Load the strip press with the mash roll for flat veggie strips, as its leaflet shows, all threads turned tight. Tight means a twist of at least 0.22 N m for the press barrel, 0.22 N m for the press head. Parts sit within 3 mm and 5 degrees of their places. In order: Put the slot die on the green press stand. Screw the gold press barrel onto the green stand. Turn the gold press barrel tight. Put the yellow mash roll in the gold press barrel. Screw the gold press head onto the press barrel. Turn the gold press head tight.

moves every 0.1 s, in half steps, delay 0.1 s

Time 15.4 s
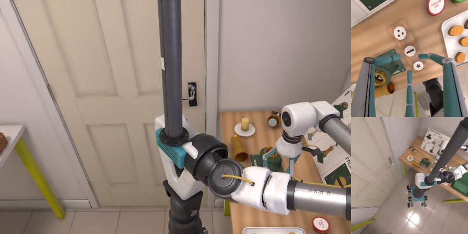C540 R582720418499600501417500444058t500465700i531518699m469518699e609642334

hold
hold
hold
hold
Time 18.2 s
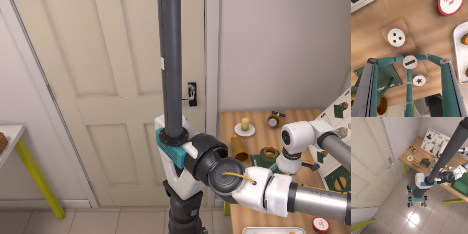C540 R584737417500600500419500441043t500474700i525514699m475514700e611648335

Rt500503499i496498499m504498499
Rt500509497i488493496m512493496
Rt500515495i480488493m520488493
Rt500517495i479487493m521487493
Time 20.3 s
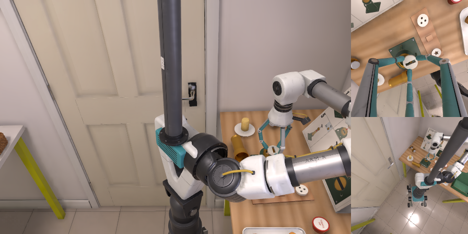C540 R579710446500600499416500446038t500477699i523514699m477514699e613626366

hold
hold
hold
R499512503
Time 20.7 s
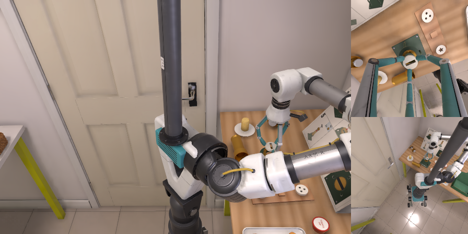C540 R579710450500600500415500447038t500477699i523514699m477514699e613625369

R501526502
R501534502
R499530503t500511497i484491495m516491495
R497518502t500504499i494497499m506497499
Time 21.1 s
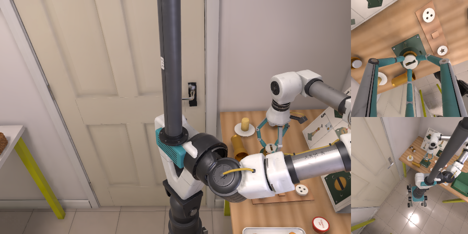C540 R579713450500600500415500447038t500477699i523514699m477514699e614627369

Rt500499500i501500500m499500500
Rt500499500i501500500m499501500
R497500499t500498500i501501500m499501500
Rt500498500i502501500m498501500
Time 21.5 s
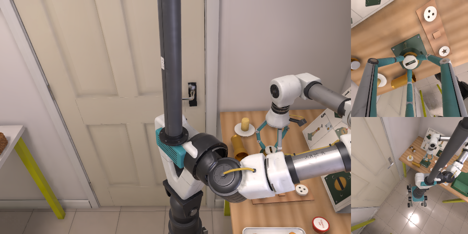C540 R579716450500600501415500447042t500475699i525515699m476515700e615628370

Rt500493500i505503500m495502500
Rt500492500m495502500
Ri503501500
hold
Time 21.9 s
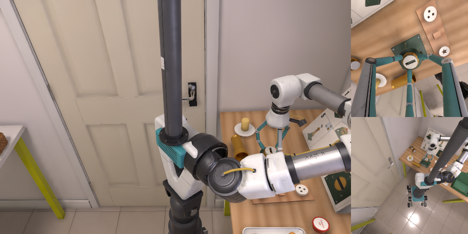C540 R579716450500600501415500447051t500470699i528517699m472516700e615628370

hold
hold
R493478507498496501500t500494500i505503500m495503500
R488460515498492501500t500492500i506503500m494504500
R476460532496478500500m495503500
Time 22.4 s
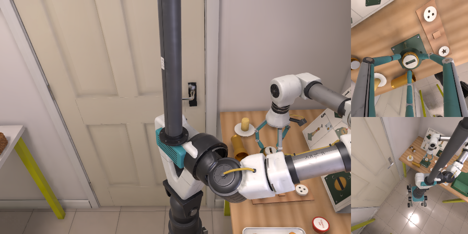C540 R579715450500600500415500447058t500465699i531518699m469518700e615628370

R463472550494466502500e493480564
R453488564492456503500
R451494572492452503500
R447498572493450504500
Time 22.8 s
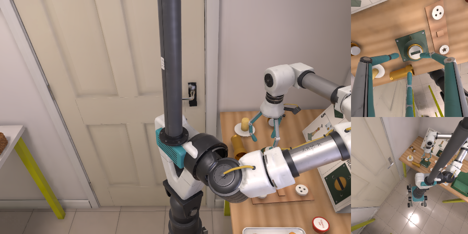C540 R575710456499600497424497435070t500459699i536520699m465521700e613625379

R447498572493450504500
R447498572493450504500
R448500571493450504500
R448504571493450504500
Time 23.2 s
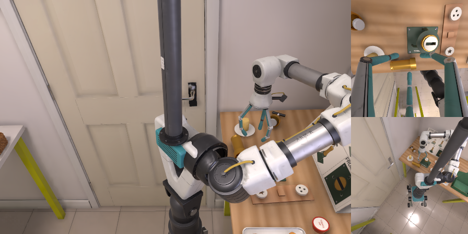C540 R566710469498600492448492415070t500459699i536520699m465521700e611625397

R449510569493450504500
R450518566493450504500
R451526565495450503500e468522590
R454534561495450503500
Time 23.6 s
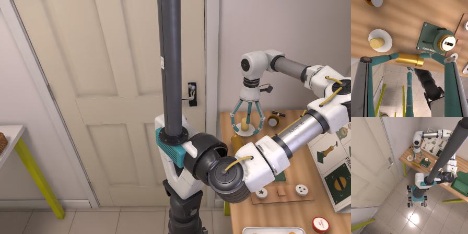C540 R559712479498599487474487404070t500459699i536520699m465521700e608628413

R458538556494452502500
R465536546494460502500
R472530535497468502500
R481520522498480501500
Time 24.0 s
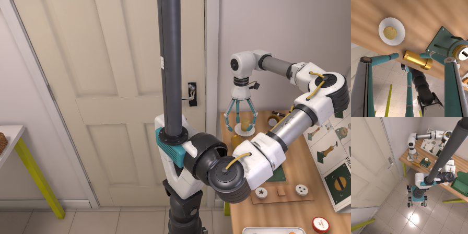C540 R553718488500599483498483401070t500459699i536520699m465521700e602632426

hold
hold
hold
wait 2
R497518499
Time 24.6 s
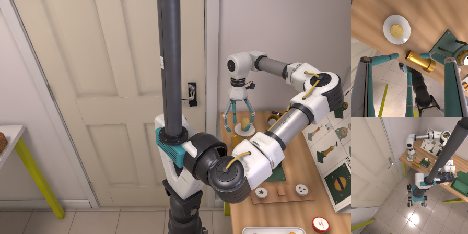C540 R552720490501598483505483402070t500459699i536520699m465521700e600634430

R497540499
R497566499
R497580499
R497578499
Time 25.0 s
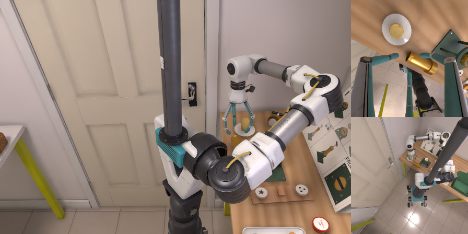C540 R552725490501598483505483402070t500459699i536520699m465521700e601636431

R496566500
R498542501
hold
hold
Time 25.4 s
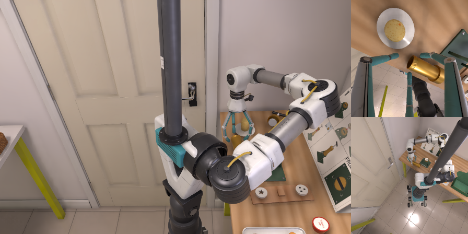C540 R552736490501598483505483402070t500459699i536520699m465521700e602642433

R497502499t500502500i498499500m502498500
Rt500508500i493496500m507496500
Rt500511500i490494500m510494500
Rt500511500i490494500m510494500
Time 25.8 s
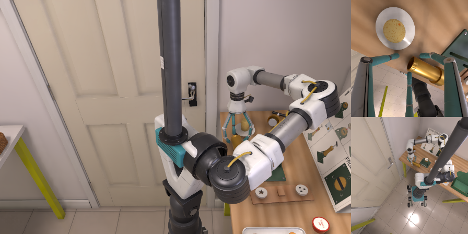C540 R552737490501598483505483402064t500461699i533519699m467519700e602643433

Rt500502500i496498499m504498499
Rt500505498i488494496m511494496
R497498502t500512496i478489493m521489493
Rt500518495i473485491m527485491
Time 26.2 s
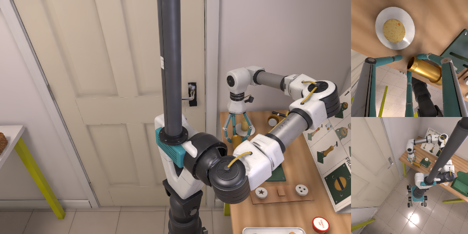C540 R552738490501598483505483402050t500470699i529515700m472515700e602643433

hold
Rt500505499m526491492
Rt500486506i497504502m502505502
Ri496505502m503506502
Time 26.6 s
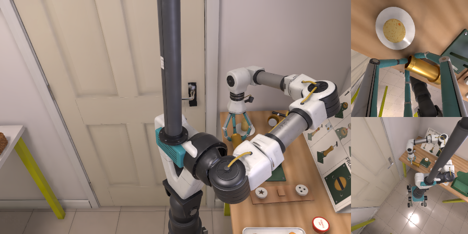C540 R552738490501599483505483402032t500488694i527506698m474506698e602643433

Ri495506502m504507502
Rt500498500i493506500m506506500
Ri491506500m507505500
Ri490506499m507504499
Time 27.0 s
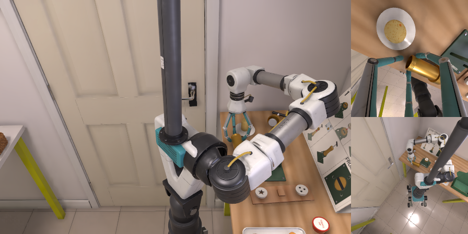C540 R552737490501599483505483402045t500473700i529511701m473513701e602643433

Ri489505498m508502499
Ri488503497m509500498
Ri488502497m510499498
Ri487501497m511498497
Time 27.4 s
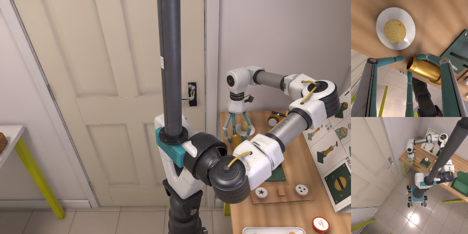C540 R552737490501599483505483402047t500474699i527515701m472517701e602643433

R497494499m512497497
R497468499i486501497m513496497
R497436499i485500497m514496497
R497406499m515495496e495448482
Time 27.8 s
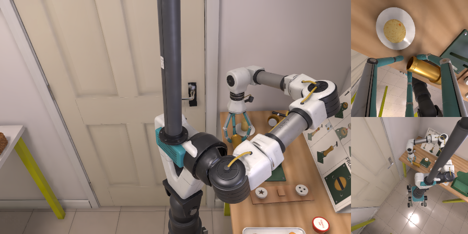C540 R552737490501598483505483402047t500474699i527515700m472517701e602643433

R497390499i484499496m516495496
R497396492498500501500i484498496m517494495
R496412479i483497496m518495495
R500444455m519495495
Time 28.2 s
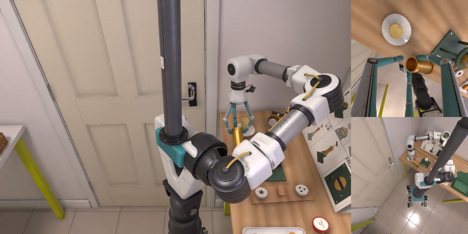C540 R552724490501599483505483402047t500474699i526516700m472515700e601634430

R502470432i482496496m520496496
R502486415i481495495
R503490412500498500500m521496495
R501472435503494501500i480495495m522497495
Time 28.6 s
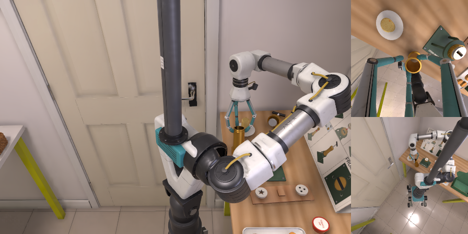C540 R552715481501599483505483402045t500474699i526516700m473513700e604630422

R499446462507486503500i479494495m523497495
R496416483510476505500i478495494
R497398492514468507500i477495494m523498494e508466445
R505388490517462508500i476495494m524498494
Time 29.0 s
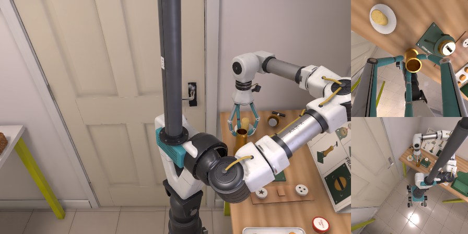C540 R553711473500599486509486401045t500474699i527514700m474512700e607628413

R517384482520460509500i475494494
R536392463520458509500i474494493m525498493
R556406447520458509500i474494493
R577436431521458510500i473494492m526498493
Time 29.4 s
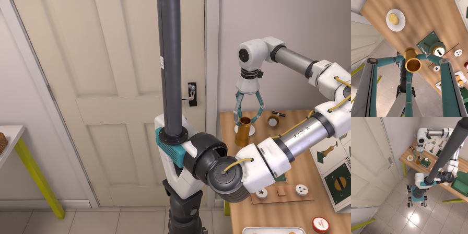C540 R555692471497600497532498405044t500474699i527514700m474512700e610624401

R588464422521458510500i472494492m527498493
R589484421522458508500e534566342
R581494426520460506500i471494491m528498492
R561496444518466505500i470494491
